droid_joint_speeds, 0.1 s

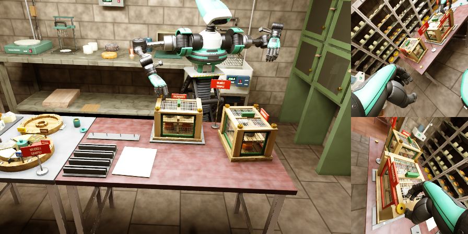R joints 114 102 -114 104 106 -56 -36, 408 -459 207, 0 0 -100, 85 52 0, 28, tips 12 30 123, 24 72 125, 6 73 126, -10 40 66, -22 39 60. L joints 118 104 -84 132 110 -79 -5, 324 306 384, -1 0 -100, -79 61 1, 32, tips 15 -24 124, 21 -70 125, 4 -70 125, -13 -71 122, -28 -73 109. Torso joints 322. Base. Camera 1676 -761 766, -84 27 -47, 28 96 3

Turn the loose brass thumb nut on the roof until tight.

[-0.08, 0.09, 0.04, 0.29, -0.16, 0.06, 0.23, 0.61, 0.001, -0.012, 0.011, 0.000, 0.000, 0.000, 0.000, 0.000, 0.000, 0.000, 0.000, 0.000, 0.000, 0.000, 0.000, -0.01, -0.03, -0.01, -0.02, -0.01, 0.01, 0.00, 0.67, 0.000, 0.000, 0.000, 0.000, 0.000, 0.000, 0.000, 0.000, 0.000, 0.000, 0.000, 0.000, 0.000, 0.000, 0.000, 0.000, -0.002, -0.003, -0.01]
